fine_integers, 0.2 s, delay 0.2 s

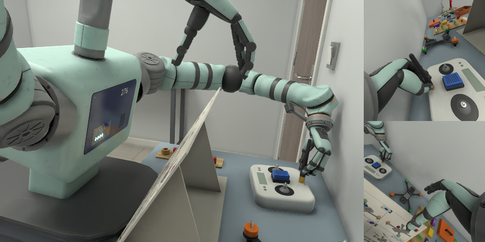R 358 -113 357, -8 0 -100, 100 0 -8, 81, tips 13 -10 103, 18 89 104, 3 90 105. L 573 182 74, -33 -17 -93, -44 90 0, 7, tips 14 -28 104, 21 -48 105, 5 -47 105. Base. Camera 428 -504 402, -25 91 -32, 96 28 4
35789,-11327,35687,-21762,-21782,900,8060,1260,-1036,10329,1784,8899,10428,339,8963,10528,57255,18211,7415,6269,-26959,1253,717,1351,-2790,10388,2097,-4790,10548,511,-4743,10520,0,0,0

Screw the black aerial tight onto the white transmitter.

35759,-11247,35701,-21761,-21786,891,8060,1258,-1031,10331,1785,8896,10429,337,8961,10529,57151,18338,7356,7700,-26618,1527,1330,1357,-2531,10409,2110,-5058,10568,583,-5125,10549,1,-2,-3
